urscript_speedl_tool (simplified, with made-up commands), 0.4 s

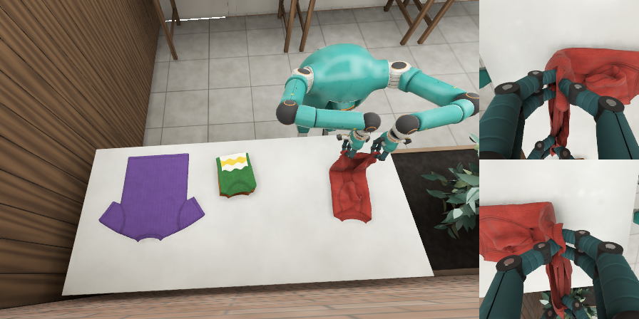R 451 991 504, 0 100 -2, 8 2 100, 0, tips 0 -6 143, 12 8 145, -12 7 145. L 579 992 492, -2 100 -1, -8 -1 -100, 0, tips 0 7 143, 12 -8 145, -12 -8 145. Base. Camera 1963, -3 90 43, 100 4 0

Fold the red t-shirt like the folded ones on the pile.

right: speedl(in_tool([0.003, -0.074, -0.033, -0.01, 0.00, 0.00]), a=5)
right: rq_move(255)
right: set_thumb([0.000, 0.000, 0.000])
right: set_index([0.000, 0.000, 0.000])
right: set_middle([0.000, 0.000, 0.000])
left: speedl(in_tool([-0.002, 0.071, -0.033, 0.00, 0.00, 0.00]), a=5)
left: rq_move(254)
left: set_thumb([0.000, 0.000, 0.000])
left: set_index([0.000, 0.000, 0.000])
left: set_middle([0.000, 0.000, 0.000])
set_base([0.000, 0.000, 0.000])
